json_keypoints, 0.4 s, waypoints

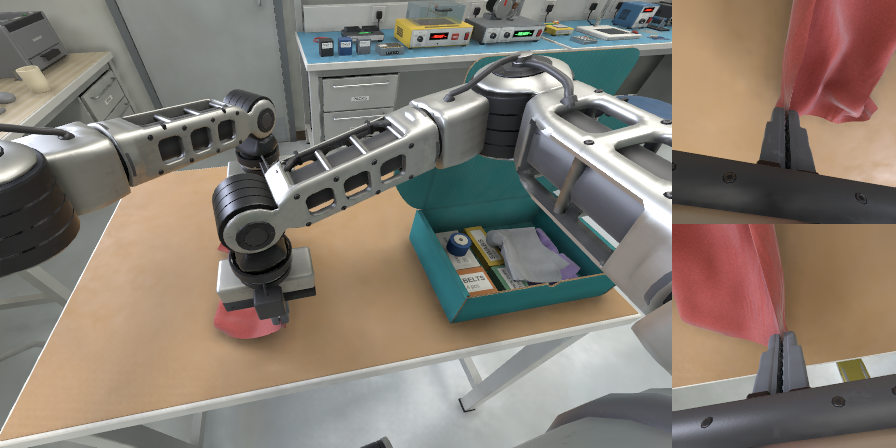R 333 -2 65, 0 0 -100, -9 -100 0, 2. L 549 -22 66, 1 0 -100, 9 100 0, 2. Base. Head -17 46. Camera 117 -24 465, 67 -21 -72, -30 -96 0
{"right": {"points": [332.9, -2.4, 185.0, 333.6, 8.6, 65.0, 331.5, -13.4, 65.0]}, "left": {"points": [547.7, -22.5, 185.9, 549.6, -11.4, 65.9, 547.5, -33.1, 65.9]}, "base": [0.0, 0.0, 0.000], "head": [-0.300, 0.801]}

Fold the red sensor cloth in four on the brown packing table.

{"right": {"points": [332.3, -6.0, 235.4, 330.9, 5.9, 115.4, 332.7, -18.7, 115.4]}, "left": {"points": [547.8, 10.3, 236.6, 547.4, 20.3, 116.6, 548.9, 0.3, 116.6]}, "base": [-0.1, 0.0, 0.000]}
